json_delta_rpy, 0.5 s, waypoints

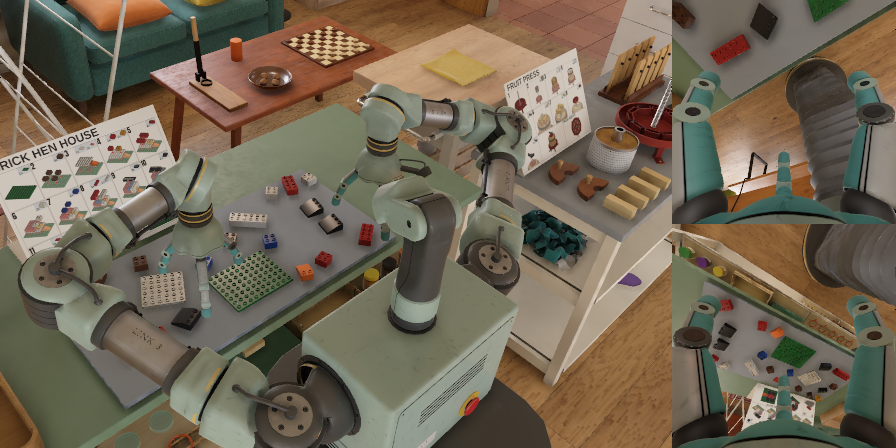R 352 -286 1119, 0 0 -100, 0 100 0, 142, tips 0 -82 147, 71 41 147, -71 41 147. L 447 75 1078, 0 0 -100, 0 -100 0, 142, tips 0 82 147, 71 -41 147, -71 -41 147. Base. Camera -315 519 1965, 53 -55 -65, -69 -72 6

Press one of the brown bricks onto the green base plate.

{"right": {"position": {"x": -0.3, "y": -1.4, "z": -0.1}, "rotation": {"roll": 0.0, "pitch": -0.1, "yaw": 0.1}}, "left": {"position": {"x": -0.2, "y": -1.1, "z": 0.5}, "rotation": {"roll": 0.0, "pitch": -0.1, "yaw": 0.0}}, "base": {"forward": 101.2, "left": -81.8, "turn_left": 0.0}}
